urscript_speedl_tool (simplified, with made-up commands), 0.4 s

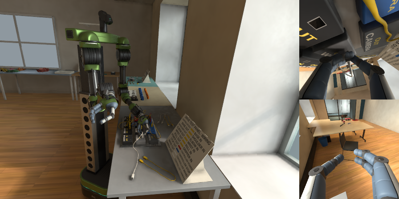R -215 311 603, -21 34 -92, -98 -9 19, 24, tips 0 -21 145, 12 20 146, -12 20 147. L -21 683 1100, 6 71 -70, 93 -29 -22, 0, tips 0 10 144, 12 3 140, -12 -14 145. Base. Camera 738, 2 32 95, 100 -5 0

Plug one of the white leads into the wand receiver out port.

right: speedl(in_tool([0.001, 0.002, -0.002, 0.00, 0.00, 0.00]), a=5)
right: rq_move(206)
right: set_thumb([0.000, 0.000, 0.000])
right: set_index([0.000, 0.000, 0.000])
right: set_middle([0.000, 0.000, 0.000])
left: speedl(in_tool([0.005, -0.002, 0.006, 0.00, 0.00, 0.00]), a=5)
left: rq_move(255)
left: set_thumb([0.000, -0.013, -0.013])
left: set_index([0.000, 0.000, 0.000])
left: set_middle([0.000, -0.013, 0.016])
set_base([0.000, 0.000, 0.000])
